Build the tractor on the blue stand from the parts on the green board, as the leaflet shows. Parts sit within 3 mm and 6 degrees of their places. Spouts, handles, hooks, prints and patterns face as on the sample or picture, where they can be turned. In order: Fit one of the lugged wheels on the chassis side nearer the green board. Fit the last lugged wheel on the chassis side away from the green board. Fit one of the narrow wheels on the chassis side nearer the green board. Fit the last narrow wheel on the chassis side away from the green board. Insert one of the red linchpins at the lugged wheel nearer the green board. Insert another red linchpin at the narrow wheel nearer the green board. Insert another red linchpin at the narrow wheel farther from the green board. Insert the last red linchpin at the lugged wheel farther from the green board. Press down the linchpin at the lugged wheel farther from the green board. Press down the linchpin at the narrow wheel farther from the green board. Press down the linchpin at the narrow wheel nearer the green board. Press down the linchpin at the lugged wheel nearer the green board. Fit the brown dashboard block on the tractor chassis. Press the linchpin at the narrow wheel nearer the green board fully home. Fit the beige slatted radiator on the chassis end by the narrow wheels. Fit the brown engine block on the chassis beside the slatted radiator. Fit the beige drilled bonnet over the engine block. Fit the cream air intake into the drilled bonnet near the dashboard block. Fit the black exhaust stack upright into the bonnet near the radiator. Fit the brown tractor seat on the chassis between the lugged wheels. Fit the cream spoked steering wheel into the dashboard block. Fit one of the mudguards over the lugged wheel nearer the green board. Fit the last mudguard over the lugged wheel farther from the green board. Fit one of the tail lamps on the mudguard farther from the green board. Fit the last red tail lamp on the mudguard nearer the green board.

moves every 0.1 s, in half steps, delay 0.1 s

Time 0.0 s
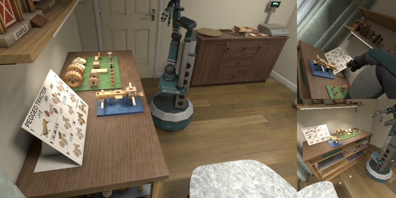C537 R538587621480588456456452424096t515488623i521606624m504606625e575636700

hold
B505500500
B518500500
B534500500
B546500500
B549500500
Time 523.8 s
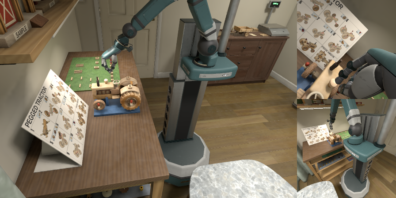C537 R452619478500600500402500482000t513542622i527550624m503552623e550514500

Ri499502501m501503501
Rt500501500m501500500 B496500500
Ri499500500m501499500 B489500500
R499500502t501502499i499500500m501503500 B481500500
Rt503516493i497493497m500496497 B473500500
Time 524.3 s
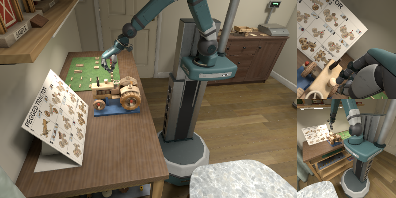C537 R452619479500600500402500482000t513541624i525551625m505555624e549514502

Rt505529485i495486493m500489493 B465500500
Rt505533481i495483492m500485492 B457500501
Rt504522488i495488495m500490495 B451500501
Rt502510494i498494497m500494497 B446500501
Rt502503498i501497499m501498499 B441500501
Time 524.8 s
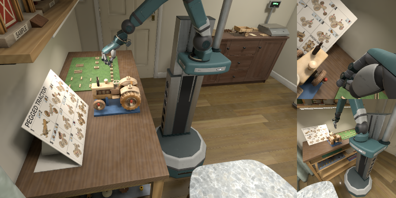C537 R448619498500600500402500482000t514553619i522547624m504553622e546514520

Rt500495501i500502501m501501501 B436500501
Rt499490503i501505502m501504502 B432500501
Rt498491503i501504502 B429500500
Rm500503502 B427500500
B427500501
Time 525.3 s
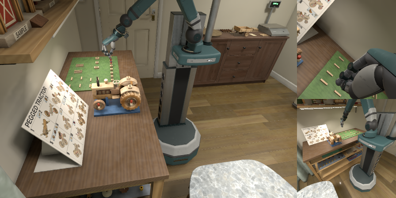C537 R442619532500600500402500482000t514550620i525549625m505555624e540514554

B427500501
Rt500497501m501498500 B427500501
Rt501498501m501497500 B428500501
Rt501498501i499499500m501497500 B431500501
Rm500496500 B435500501
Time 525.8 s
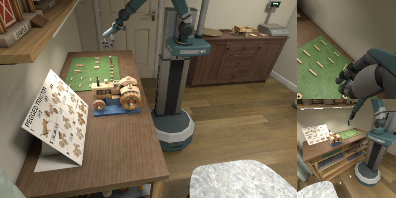C537 R435619569500600500402500481000t513542623i526551626m506556625e533514591

Rt501500501m500496500 B439500501
Rt501499501m500499500 B445500501
Rt502513494i497492496m500494496 B451500500
Rt505528486i494485493m499487492 B457500500
Rt506535480i494483491m499483490 B464500500
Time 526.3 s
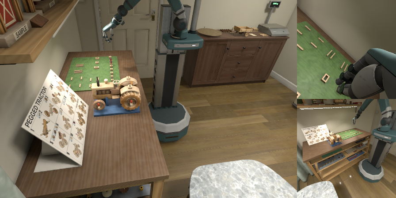C537 R429619599500600500402500481000t514542623i524549625m506552625e527514622

Rt504525486i495488494m498488493 B471500500
Rt502516492i496494497m497492496 B479500500
Rt502507496i500495498m498496498 B487500500
Rt502500499i504497499m498499499
Rt501493501i502502501m501502501
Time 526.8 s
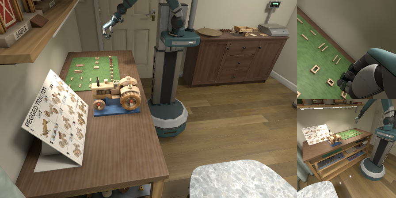C537 R427619613500600500402500481000t514548621i523549625m504551624e524514635

hold
Rt500495501
hold
Rt501514495i497492497m499493497
Rt504528487i495486493m499486492
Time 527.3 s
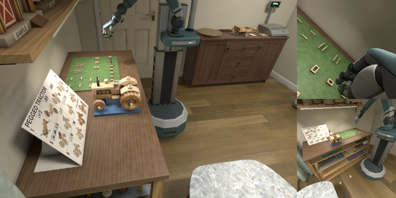C537 R427619613500600500402500481000t514541622i525551626m505553625e524514635

Rt505532482i494483491m499484490
Rt504521489i495490495m499489493
Rt501513493i497495498m496493496
Rt501506496i499498499m496497498
Rt501503497i499501500m498499499
